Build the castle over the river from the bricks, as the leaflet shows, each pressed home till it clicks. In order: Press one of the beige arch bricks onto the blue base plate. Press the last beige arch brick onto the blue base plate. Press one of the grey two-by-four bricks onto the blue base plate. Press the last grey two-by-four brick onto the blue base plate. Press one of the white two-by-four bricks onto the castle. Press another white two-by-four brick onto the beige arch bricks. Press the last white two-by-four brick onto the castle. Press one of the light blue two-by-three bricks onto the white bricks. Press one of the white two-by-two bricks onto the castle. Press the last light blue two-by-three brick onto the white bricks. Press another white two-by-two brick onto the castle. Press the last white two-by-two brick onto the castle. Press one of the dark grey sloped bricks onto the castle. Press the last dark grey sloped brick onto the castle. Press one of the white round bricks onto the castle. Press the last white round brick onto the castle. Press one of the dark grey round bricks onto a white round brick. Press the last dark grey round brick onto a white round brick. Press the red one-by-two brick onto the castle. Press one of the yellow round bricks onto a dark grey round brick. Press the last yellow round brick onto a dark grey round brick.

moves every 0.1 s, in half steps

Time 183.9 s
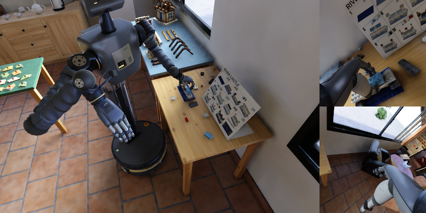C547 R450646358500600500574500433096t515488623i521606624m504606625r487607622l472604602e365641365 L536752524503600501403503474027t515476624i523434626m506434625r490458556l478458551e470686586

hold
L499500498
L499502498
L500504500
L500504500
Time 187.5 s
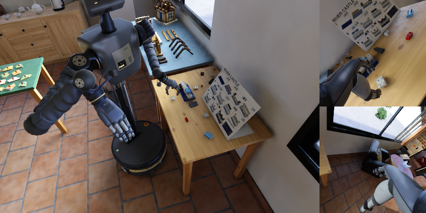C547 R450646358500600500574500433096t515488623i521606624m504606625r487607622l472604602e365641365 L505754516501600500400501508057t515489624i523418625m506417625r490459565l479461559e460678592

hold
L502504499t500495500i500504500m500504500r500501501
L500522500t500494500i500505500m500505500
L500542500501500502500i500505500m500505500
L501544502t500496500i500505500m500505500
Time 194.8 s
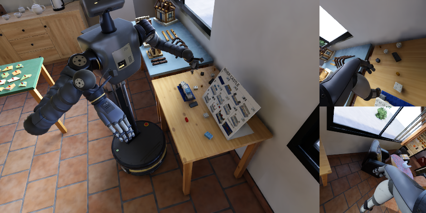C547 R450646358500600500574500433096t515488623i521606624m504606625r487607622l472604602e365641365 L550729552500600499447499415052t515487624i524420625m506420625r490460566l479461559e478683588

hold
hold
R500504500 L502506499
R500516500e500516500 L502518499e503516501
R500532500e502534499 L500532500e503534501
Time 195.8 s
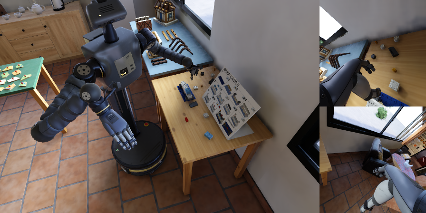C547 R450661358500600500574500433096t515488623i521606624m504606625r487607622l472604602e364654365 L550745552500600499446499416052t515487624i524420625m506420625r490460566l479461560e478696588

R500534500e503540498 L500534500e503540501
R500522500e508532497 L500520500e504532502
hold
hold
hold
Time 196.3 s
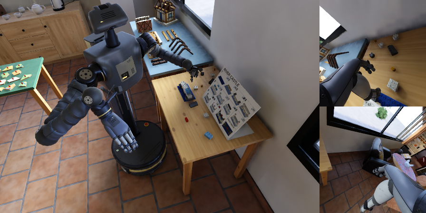C547 R450665358500600500574500433096t515488623i521606624m504606625r487607622l472604602e365661365 L550749552500600500446499416052t515487624i524420625m506420625r490460566l479461560e479702588

hold
L500502500
L500496500t500503500i500497500m500497500
L500480496
L503466475500502500500m500498500
L510458440502504499500
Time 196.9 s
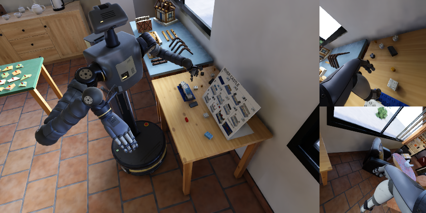C547 R450665358500600500574500433096t515488623i521606624m504606625r487607622l472604602e365661365 L550745550500600499446499416057t515489624i524417625m506417625r490460566l479461560e481703587

L513462414502506499500e575516461
L515478406500508500500e597488470
L515494406498508501500e624444484
L512504410499506503500e633428479
L511506411499506503500e618440460
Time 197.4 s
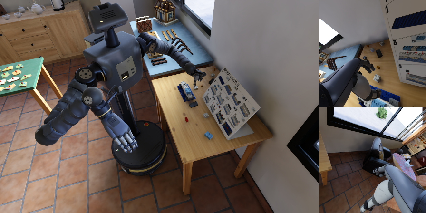C547 R450665358500600500574500433096t515488623i521606624m504606625r487607622l472604602e365661365 L554740526500600500441500420058t515489624i524417625m506417625r490460566l479461560e509695580

L511508411498506501500e598460442
L510510409498506501500e582472431
L510512402498508501500e572484418
L510514395498508501500e562494407
L509518386498508501500e551504396
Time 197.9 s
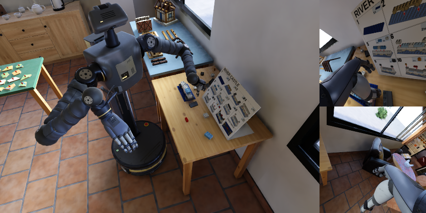C547 R450665358500600500574500433096t515488623i521606624m504606625r487607622l472604602e365661365 L556743500500600501436500423058t515489624i524417625m506417625r490460566l479461560e530690560

L510520379500510500500e536512388
L508520373499510498500e523518382
L506520369499510498500e514518378
L505516368498510501500e503516376
L503514369498508501500e492512378
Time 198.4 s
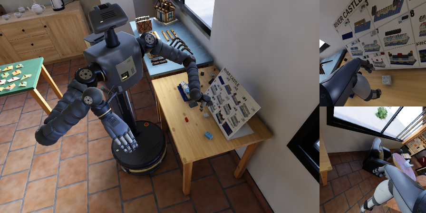C547 R450665358500600500574500433096t515488623i521606624m504606625r487607622l472604602e365661365 L559748470500600501430501429058t515489624i524417625m506417625r490460566l479461560e536694527

L502512370499508498500e485506377
L502512370499510498500e477498375
L502510374499510498500
L500512390497508499500
L498516414497506499500
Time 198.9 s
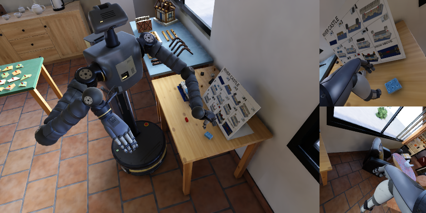C547 R450665358500600500574500433096t515488623i521606624m504606625r487607622l472604602e365661365 L559752432500600501424500435058t515489624i524417625m506417625r490460566l479461560e529693494

L500518446
L501516476500502500500
L502508492
hold
hold
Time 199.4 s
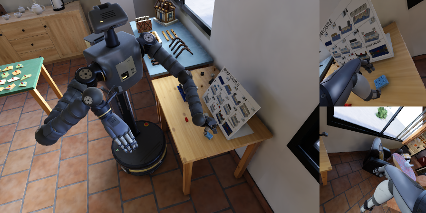C547 R450665358500600500574500433096t515488623i521606624m504606625r487607622l472604602e365661365 L559754424500600501423500436058t515489624i524417625m506417625r490460566l479461560e525692486

L499522503t500496500i500504500m500503500
L499542503497500499500t500494500i500506500m500505500
L498546501m500505500
L500536500t500495500i500505500m500505500
L500526500t500496500i500504500m500505500
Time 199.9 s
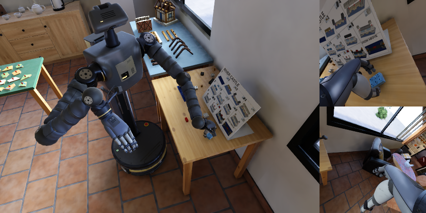C547 R450665358500600500574500433096t515488623i521606624m504606625r487607622l472604602e365661365 L559763424500600500423500436046t515484624i524423625m506423625r490460566l479461560e522695485

L500516500t500496500i500504500m500505500
Lt500497500i500504500m500505500
Lt500497500i500504500m500505500
L500500500t500497500i500504500m500505500
Lt500496500i500504500m500505500
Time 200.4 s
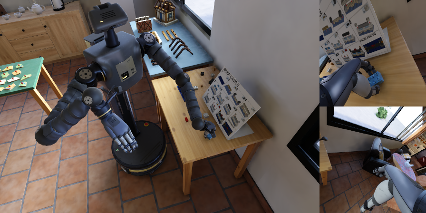C547 R450665358500600500574500433096t515488623i521606624m504606625r487607622l472604602e365661365 L559765424500600500423500436034t515479624i524430625m506431625r490460566l479461560e521695484

Li500504500m500505500
Lt500496500i500504500m500505500
Lt500501500i500504500m500499500
Lt500497500i499500500m500502499
Lt501491498i499502499m500504498r500500498l500500498
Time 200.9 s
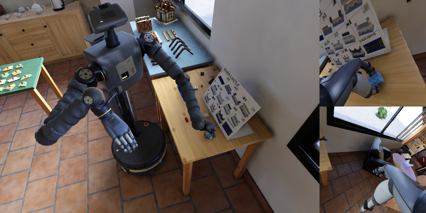C547 R450665358500600500574500433096t515488623i521606624m504606625r487607622l472604602e365661365 L559765424500600499423500436030t515478624i524434625m506433626r490460566l479461560e521695484

Lt501485497i499504499m500507498r500500497
L500498500t501485497i499506499l501500497
L500488500i499507499m499508498r500500497
L497472499i499507498m499509497r500500497l501499497
L488450489e516482499
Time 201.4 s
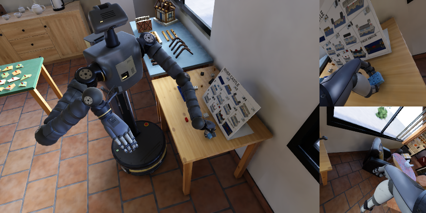C547 R450665358500600500574500433096t515488623i521606624m504606625r487607622l472604602e365661365 L559762424500600499423500436027t515476624i523433625m506434626r490460562l479461556e522695485

L476434473m500508497r500500497l500500498
L458436451l500500498
L442448437r500499497l500500498
L438468435
L447488441l500499498e458476439
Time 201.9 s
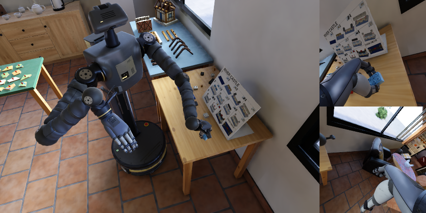C547 R450665358500600500574500433096t515488623i521606624m504606625r487607622l472604602e365661365 L549749413500600499423500436027t515476624i523434625m507435626r490459558l479460553e518689475

L464506461r499499499e468480456
L485514483e482488476
L495514496
Lt500485496r500499499l500499499
hold
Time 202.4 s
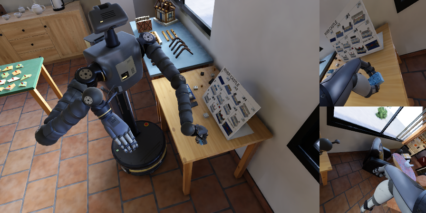C547 R450665358500600500574500433096t515488623i521606624m504606625r487607622l472604602e365661365 L542750406500600500423500436027t515476624i523434625m507435626r490458557l478459551e513686468

hold
B500500505
B500500518
L504500502 B500500536
R507498503 L505500504 B500500552
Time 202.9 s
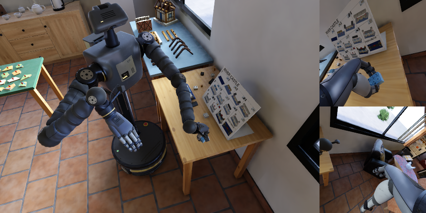C547 R457665360500600500577500437096t515488623i521606624m504606625r487607622l472604602e371661362 L547750412500600500426500432027t515476624i523434625m507435626r490458556l478458551e514686473

B500500561
L502500503 B500500562
B500500556
B500500543
B500500525
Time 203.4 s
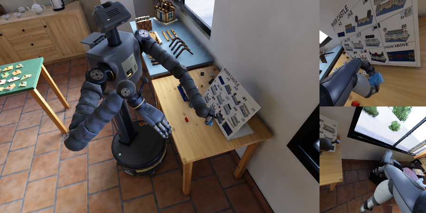C547 R484665371500600500588500453096t515488623i521606624m504606625r487607622l472604602e401661356 L561750440500600499441500419027t515476624i523434625m507435626r490458556l478458551e517686495

R496500498 L498500497
L497500495
hold
hold
R501500502
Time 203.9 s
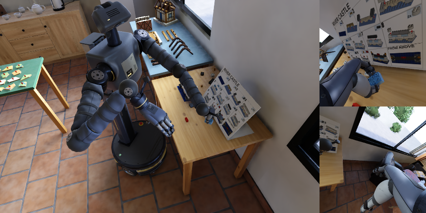C547 R486665372500600500590500455096t515488623i521606624m504606625r487607622l472604602e403661356 L562750443500600500443500418027t515476624i523434625m507435626r490458556l478458551e517686496

hold
hold
hold
L499484503
L497470511500502500500e525486525
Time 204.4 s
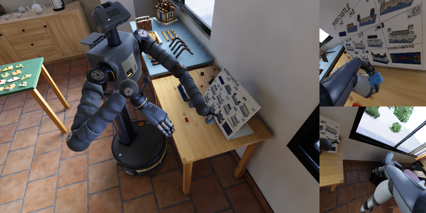C547 R486665372500600500590500455096t515488623i521606624m504606625r487607622l472604602e402661356 L562749443500600500443500418027t515476624i523434625m507435626r490458556l478458551e518686496

L492458536500506500500e543490562
L482456563500512500500e552498595
L473468592500518500500e554496624
L465484611501524502500e548486635
L462496620501526502500e537478639
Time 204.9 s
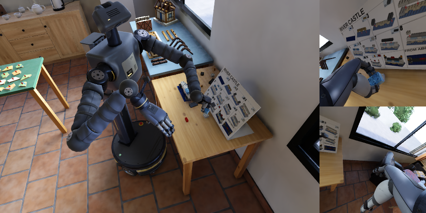C547 R487665372500600500590500456096t515488623i521606624m504606625r487607622l472604602e402661356 L557740462501600500432500426027t515476624i523434625m507435626r490458556l478458551e530683522

L463502622501524502500e522482637
L462504625501524502500e505486638
L460506626501526502500e492486639
L460506626501526502500e482478638
L460508626501526502500e469472637
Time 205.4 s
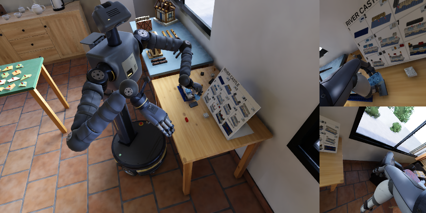C547 R486665372500600500590500455096t515488623i521606624m504606625r487607622l472604602e402661356 L546741495501600500417500444027t515476624i523434625m507435626r490458556l478458551e531678560

L462506625501526502500e457464632
L463506622501524502500
L463506622501524502500
L463504622501524502500i500505499m499508497r500499500
L465506611500522500500
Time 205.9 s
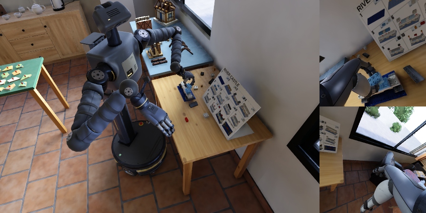C547 R487665372500600500590500455096t515488623i521606624m504606625r487607622l472604602e402661356 L536743528500600500406500465027t515476624i523434625m506435626r490457556l478458551e514666595

L470510596500520500500
L480514566500514500500
L488516538500508500500
L496512517
hold
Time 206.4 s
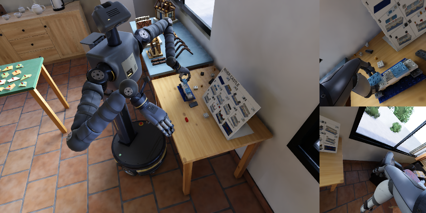C547 R486665372500600500590500455096t515488623i521606624m504606625r487607622l472604602e402661356 L531746544500600500403500476027t515476624i524434625m506434626r490457556l478458551e501657608

hold
hold
L499514498501504497500
L498528497501506497500
L499532494499504498500
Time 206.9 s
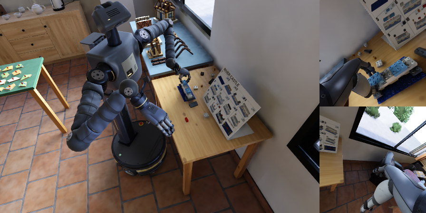C547 R486665372500600500590500455096t515488623i521606624m504606625r487607622l472604602e403661356 L531750544501600500402501479027t515476624i524434625m506434626r490457556l478458551e502659607

L501524494
L501516497
L499508498
hold
L500502500
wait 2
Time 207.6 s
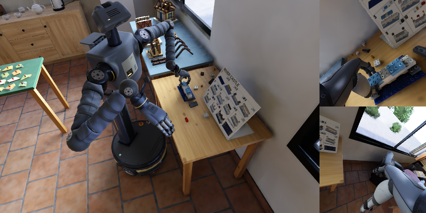C547 R486665372500600500590500455096t515488623i521606624m504606625r487607622l472604602e403661356 L531753543501600500402501479027t515476624i524433625m506434626r490457556l478458551e503661605

L500510500t501482496i499508498m500510496l500500501
L499520498t502471490i498514496m500516493r500500501
L497526499t504463485i498518494m499519491
L497530499501500502500t504462485r499500500
L500526500t505462485i498518494m499519492r500500499
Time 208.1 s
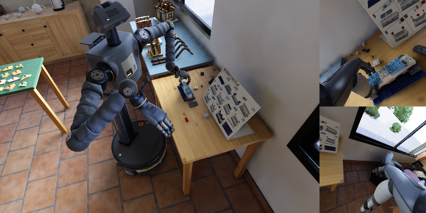C547 R486665372500600500590500455096t515488623i521606624m504606625r487607622l472604602e402661356 L531755543503600500402502479025t514475624i524435625m505435624r490457557l478458551e504662605

L502524503
L502514503
L499506503
L498504501
hold
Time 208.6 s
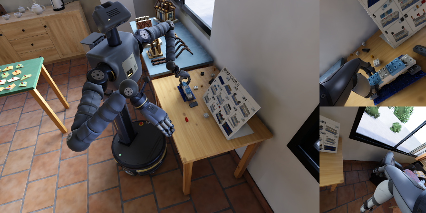C547 R486665372500600500590500455096t515488623i521606624m504606625r487607622l472604602e402661356 L531754543501600500402501479026t514475624i524435625m505435625r490457556l478458551e504662605

hold
hold
L500502500t504470490i498514496m500515494
L500500500t501490498i499505499m500505498
Lt500501500i500499500m500499500
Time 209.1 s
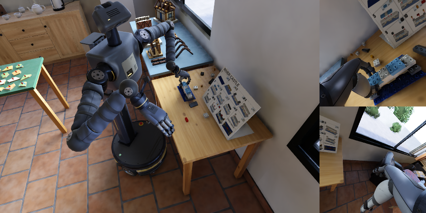C547 R486665372500600500590500455096t515488623i521606624m504606625r487607622l472604602e403661356 L531754543501600500402501479027t514476624i523434625m505435625r490457556l478458551e504662605

L500498500t500502500i500498500m500498500
L500486500t500503500i500497500m500497500
L502466499t500503500i500496500m500496500
L512436500500502500500t500510500i500488500m500488500r500502503l501502503
L528422499500506500500t501511500i500487500m500486500r500503504l500501503
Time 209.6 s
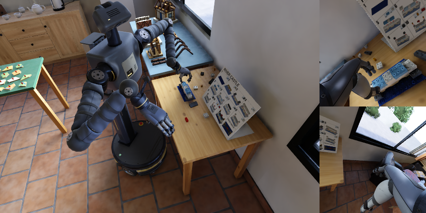C547 R487665372500600500590500455096t515488623i521606624m504606625r487607622l472604602e403661356 L532747543501600500402501479039t514482624i524428625m505428625r490458557l478459552e501658607

L564458500500516500500t501508500i500490500m501489500r500502506l500501504
L596510499501522502500
L595544502501520502500
L573556500498516501500r500500502l501500502
L538550500500510500500r500500502
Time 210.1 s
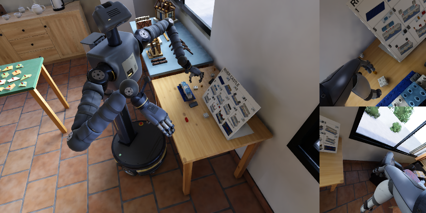C547 R487665372500600500590500455096t515488623i521606624m504606625r487607622l472604602e403661356 L553750543500600500400500496058t515490624i524418625m506417625r490460563l478460557e503658606

L510536501r500500502
L500518500r500500502l500500502
L500506500
Ll500501501
hold
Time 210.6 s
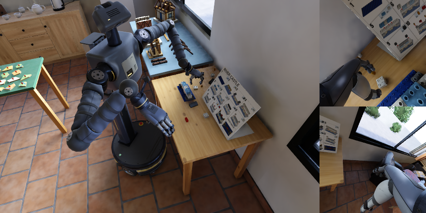C547 R487665372500600500590500455096t515488623i521606624m504606625r487607622l472604602e403661356 L554754543500600501400500497058t515490624i524418625m506417625r490460566l478460559e505660605

L498504501t500496500i500504500m500504500l501501501
L498522501t500495500i500505500m500505500
L500542500497500499500t500495500i500505500m500505500
L500546500t500496500i500505500m500505500e519516481
L500540500t500496500i500505500m500505500e517512485
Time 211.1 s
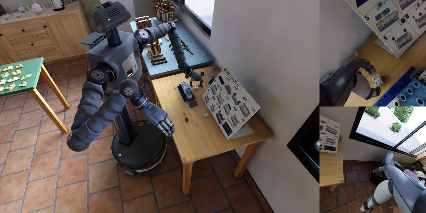C547 R486665372500600500590500455096t515488623i521606624m504606625r487607622l472604602e403661356 L553761543500600500400500497047t515485624i524424625m506423625r490460566l479461560e507663603

L500526500t500496500i500505500m500505500e510512489
L497518499t500496500i500505500m500505500e505512492
L500508500t500496500i500505500m500505500
Lt500496500i500505500m500505500
Lt500495500i500505500m500505500
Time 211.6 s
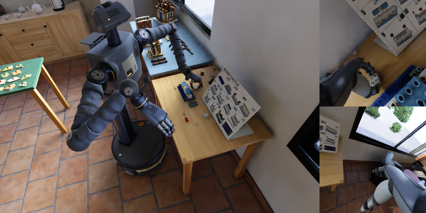C547 R486665372500600500590500455096t515488623i521606624m504606625r487607622l472604602e402661356 L554765543500600499400500497033t515479625i524432626m506431625r490460566l479461560e508665601

Lt500495500i500505500m500505500
Lt499500500i500503500m500502500
Lt500494499i500503499m500502499l500500499
Lt501488497i499504498m500504498r500500497l500500498
Lt502483496i499506498m500506497l500500497
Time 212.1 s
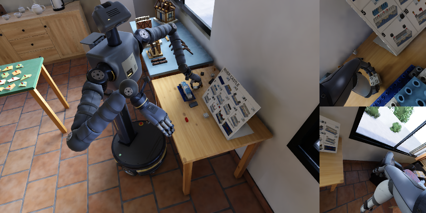C547 R486665372500600500590500455096t515488623i521606624m504606625r487607622l472604602e402661356 L554765543500600499400500497028t515476624i524434625m506434625r490460564l479461558e508665601

Lt501485496r500500497
Li499508498m500508497r500500497l501499497
L500496500t501486497r500500497
L500486500r500500497l501499498
L498470501500498500500m499507498r500500497l500500498
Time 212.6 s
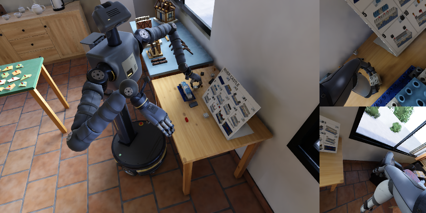C547 R487665372500600500590500455096t515488623i521606624m504606625r487607622l472604602e402661356 L554763543500600499400500497027t515476624i524435625m507434625r490460560l479460554e508664601

L493444504
L484420505500496500500r500499497l500500498
L458418516501490502500
L432430528501484502500
L419440536500480500500r499499499l500499499
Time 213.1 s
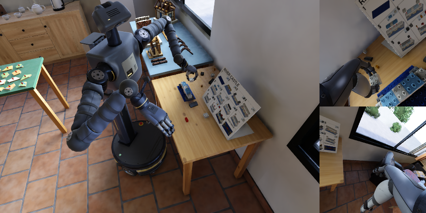C547 R486665372500600500590500455096t515488623i521606624m504606625r487607622l472604602e402661356 L543744547500600500401500487027t515476624i524435625m506434625r491459557l479460552e499654609

L416450536500480500500
L427486531501484502500
L445524522501488502500r500498499l500499499
L471538513501492502500
L489532505
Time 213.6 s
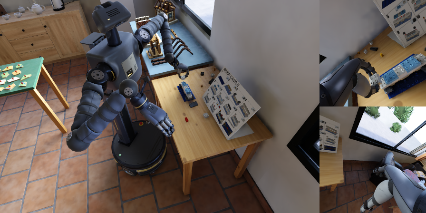C547 R486665372500600500590500455096t515488623i521606624m504606625r487607622l472604602e402661356 L528745554500600500403500476027t515476624i524435625m506434625r490457556l478458551e492650613

L498518501
hold
hold
L499500498
L500504500
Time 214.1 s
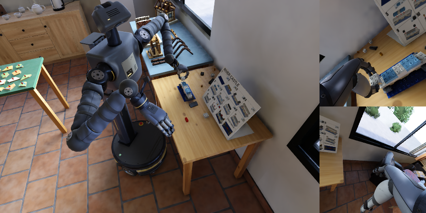C547 R486665372500600500590500455096t515488623i521606624m504606625r487607622l472604602e402661356 L528746554500600500403500476027t515476624i524435625m506434625r490457556l478458551e493651612

L500516500497498499500
L501528497
L501530494
L501524494500498500500
L501516497
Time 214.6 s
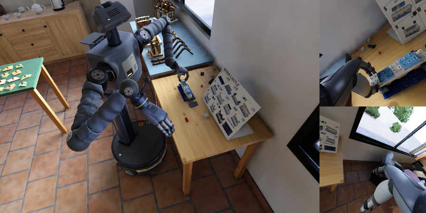C547 R487665372500600500590500455096t515488623i521606624m504606625r487607622l472604602e402661356 L528753553500600499403500474027t515476624i524435625m506434625r490457556l478458551e497655610

L499510498
hold
hold
hold
L500508500t502482496i499509498m500508497
L500516500497500499500t503473492i498513496m500513495r500500501l500500501
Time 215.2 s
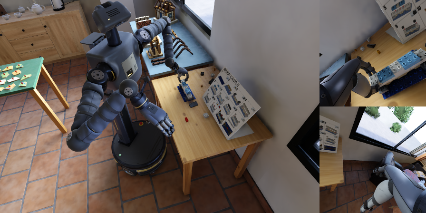C547 R486665372500600500590500455096t515488623i521606624m504606625r487607622l472604602e402661356 L528753553500600499403500474027t515476624i524435625m506434625r490457556l478458551e498656610

L500520500t503471491i498514496
L500522500t503471490m499513495
L500520500m499513495r500500499
L500518500
L500512500
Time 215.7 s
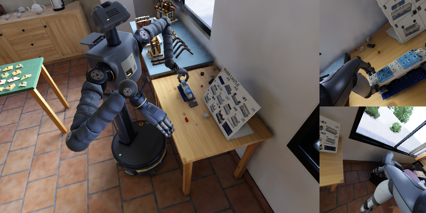C547 R486665372500600500590500455096t515488623i521606624m504606625r487607622l472604602e402661356 L528755552501600498404501474026t514476624i523435625m506435624r490457556l478458552e498656609

L500504500
L500504500
hold
hold
L500502500t502478494i499511497m500510497l500500499
